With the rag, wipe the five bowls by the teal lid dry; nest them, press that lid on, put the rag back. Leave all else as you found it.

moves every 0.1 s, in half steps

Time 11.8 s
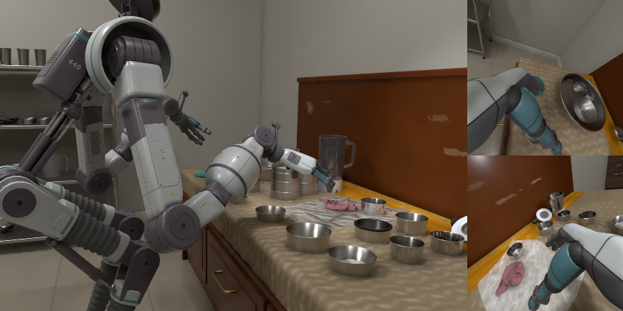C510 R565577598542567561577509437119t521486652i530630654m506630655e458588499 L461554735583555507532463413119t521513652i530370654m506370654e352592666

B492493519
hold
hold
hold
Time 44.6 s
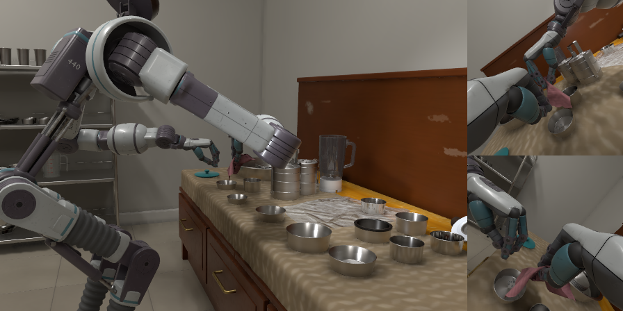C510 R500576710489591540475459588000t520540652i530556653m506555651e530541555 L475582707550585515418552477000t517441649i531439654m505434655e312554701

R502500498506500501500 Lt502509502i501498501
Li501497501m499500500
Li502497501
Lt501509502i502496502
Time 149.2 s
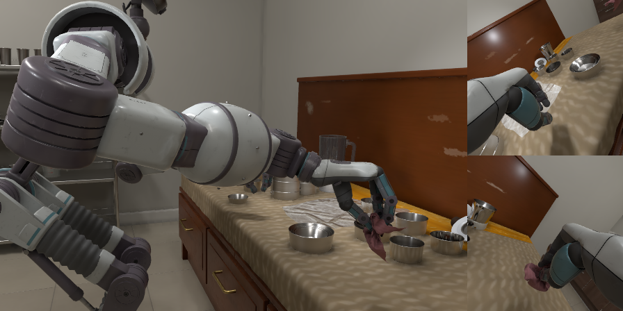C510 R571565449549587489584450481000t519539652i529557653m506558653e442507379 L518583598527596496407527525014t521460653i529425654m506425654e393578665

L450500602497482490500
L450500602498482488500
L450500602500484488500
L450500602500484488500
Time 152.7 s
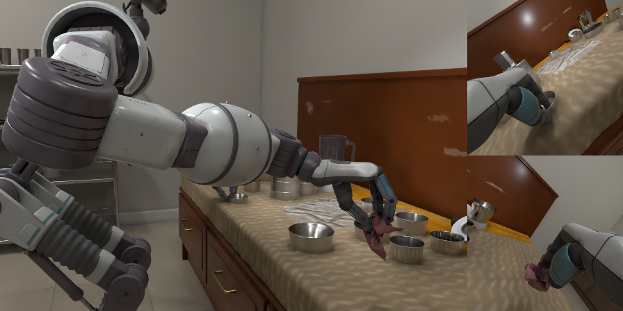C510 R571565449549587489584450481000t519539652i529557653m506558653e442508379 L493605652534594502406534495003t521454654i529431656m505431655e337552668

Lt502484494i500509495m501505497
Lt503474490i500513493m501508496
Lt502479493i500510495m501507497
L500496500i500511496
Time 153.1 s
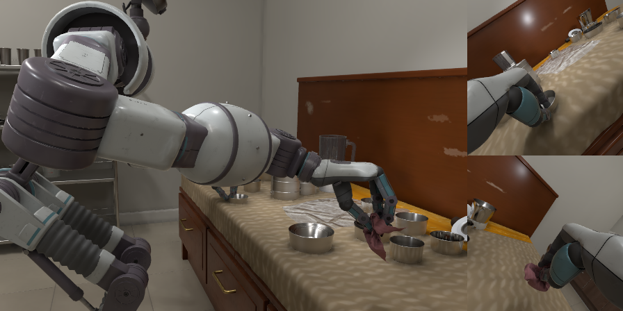C510 R571565449549587489584450481000t519539652i529557653m506558653e442508379 L493606652534594502406534495000t522451653i530432654m506431654e337552668

L500476498t502480493m500508497
L503454494i499513495m500508496
L511436481500502500500t502480492
L519432464500506500500i499514494m501509495
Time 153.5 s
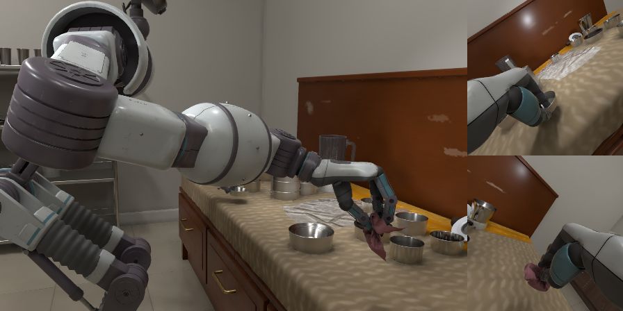C510 R571565449549587489584450481000t519539652i529557653m506558653e442508379 L494597650534594502406534496000t522451653i529431654m505431655e338551671

L530446439500510500500t502477491i500516494m501510496
L539466418500514500500t503474489i500518492m501510495e564526522
L546480407500516500500i500517493
L549488403500516500500
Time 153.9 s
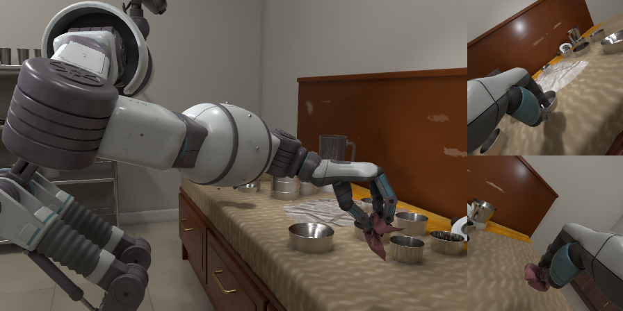C510 R571565449549587489584450481000t519539652i529557653m506558653e442508379 L501589634534594499406534504000t522451653i530432654m506431655e350556675

L549490403498516500500
L547492403498516500500
L547492401498516500500
L549492402498516500500
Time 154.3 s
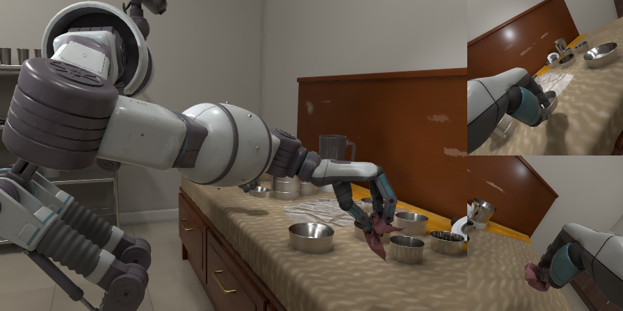C510 R571565449549587489584450481000t519539652i529557653m506558653e442508379 L513587611533594495407534516000t522451653i530432654m506431655e369568672

L549492402498518500500
L547492401498518500500
L547492401498516500500
L549492403498516500500
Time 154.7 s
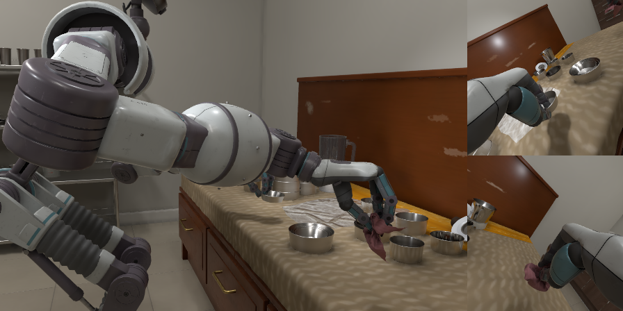C510 R571565449549587489584450481000t519539652i529557653m506558653e442508379 L523585590532594491410534527000t522451653i530432654m506431655e389579664

L549492403498516500500
L549492403498516500500
L547492401498516498500
L547492401498516498500
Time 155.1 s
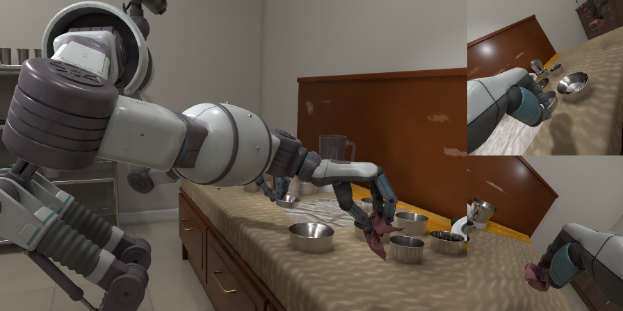C510 R571565449549587489584450481000t519539652i529557653m506558653e442508379 L533584569531594487414534537000t522451653i530432654m506431655e408586653

L547492403498516500500
L549490403500516500500
L547492405500516500500
L544492411498516500500
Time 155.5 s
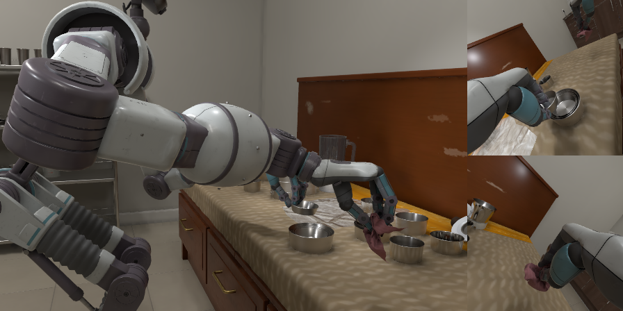C510 R571565449549587489584450481000t519539652i529557653m506558653e442508379 L543582548529594484418533547000t522451653i530432654m506431655e427589640

L533494430498512500500
L524494453498508500500
L511498475t502475490m500511495
hold
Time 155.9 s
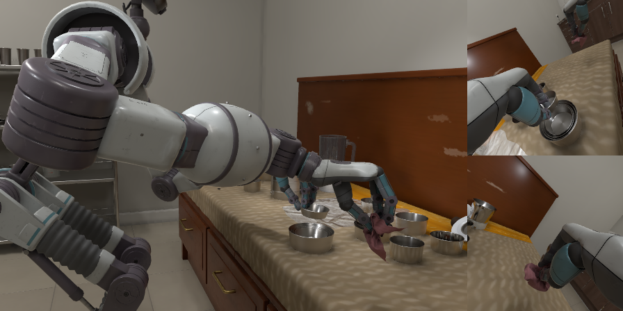C510 R571565449549587489584450481000t519539652i529557653m506558653e442508379 L547581539528594482421534551000t522451653i530432654m506431655e437588633

hold
hold
L502514500505500507500
L502530498510500515500
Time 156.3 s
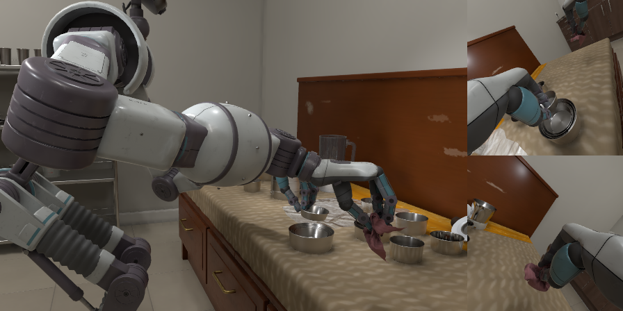C510 R571565449549587489584450481000t519539652i529557653m506558653e442508379 L547583539525595484420530552000t522451653i530432654m505431655e437588633

L504542497515500522500
L504546497517500526500
L504538497517500526500m501512494
L502532496517500526500
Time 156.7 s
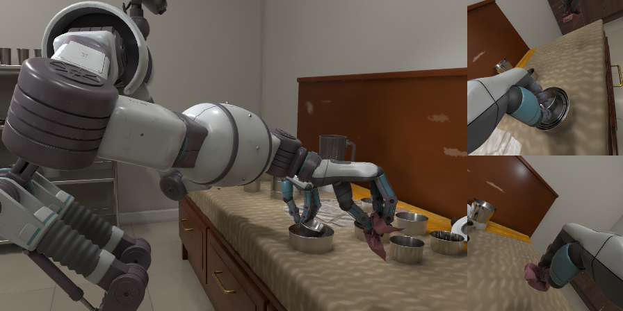C510 R571565449549587489584450481000t519539652i529557653m506558653e442508379 L547593539507600495416509554000t522451653i530432654m505431655e445586629

L502528496512500520500
L502524498507500511500
L500516500
hold
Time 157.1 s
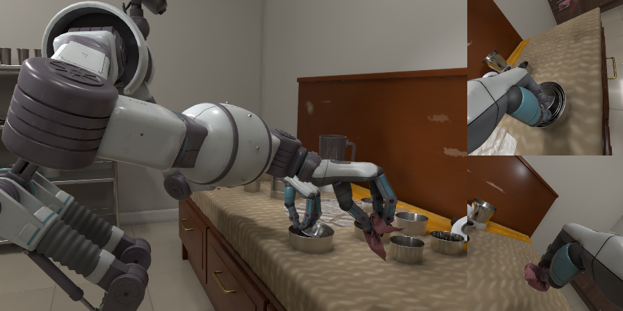C510 R571565449549587489584450481000t519539652i529557653m506558653e442508379 L547597539500600500416500554000t522452653i530432654m505431654e450585627

hold
hold
Lt501486496i499508497m501505498
Lt500499500i500501500m500501500
Lt500501500i500499500m500499500
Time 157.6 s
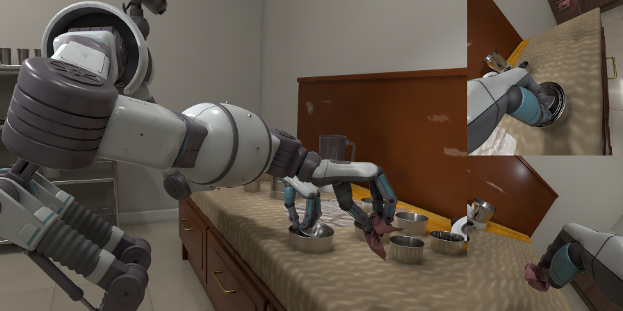C510 R571565449549587489584450481000t519539652i529557653m506558653e442508379 L547597539500600500416500554001t522453654i530431655m505431655e450585627

hold
Lt500500499i500499499m500499499
Li500499500m500499500
Lt500504499i500495500m500495500
Lt500506500i500493500m500493500
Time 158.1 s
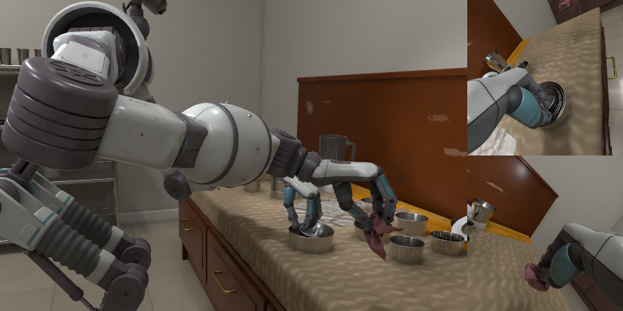C510 R571565449549587489584450481000t519539652i529557653m506558653e442508379 L547597539500600500416500554008t522456653i530428654m505427654e450585627

Lm500495500
Lt500503500i500498500m500499500
L500490500
L500472502t499501500
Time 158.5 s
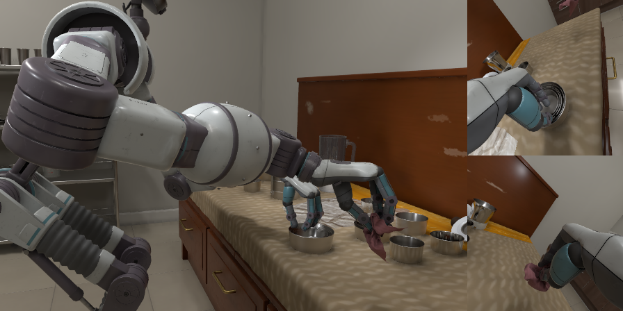C510 R571565449549587489584450481000t519539652i529557653m506558653e442508379 L547595539500600500416500554015t522460653i530424654m505425654e450585627

L500452502497500494500
L496440503492500487500e498496516
L494442503488500480500t500499500
L493450505485500478500
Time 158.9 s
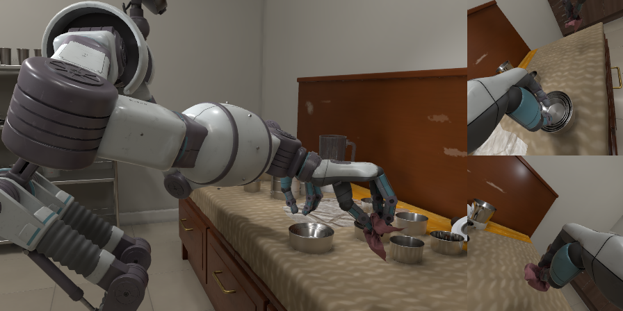C510 R571565449549587489584450481000t519539652i529557653m506558653e442507379 L547585539509599495416510554015t521460653i530424654m505425654e449585629

L492462503483500476500
L491470505483500474500
L493476505485500476500
L494482503488502480500
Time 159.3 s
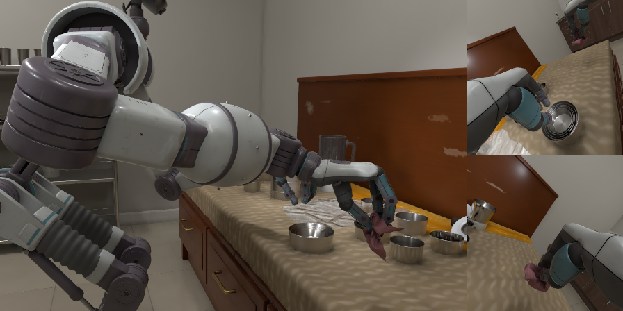C510 R571565449549587489584450481000t519539652i529557653m506558653e442507379 L546577539527594482421533551014t521459653i530424654m505425654e440587633

L498490504492500487500
L500496502
hold
L500500498
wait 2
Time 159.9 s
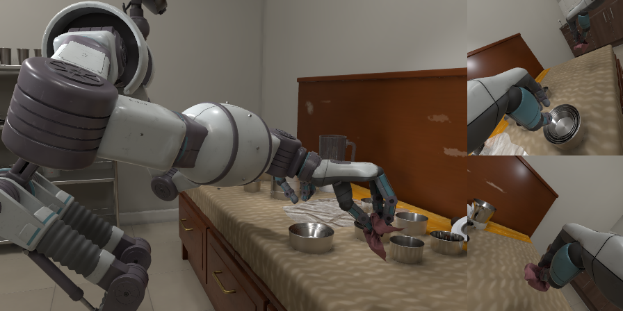C510 R571565449549587489584450481000t519539652i529557653m506558653e442508379 L546576540531593480422537550014t521459653i530424654m505425654e436588634

L491502523500496500500t500503500i500498500m500497500
L481502550500490500500t500506500i500494500m500494500
L472502579500484500500t500510500i500491500m501491500
L467502597500482500500t500511500i500489500m501489500
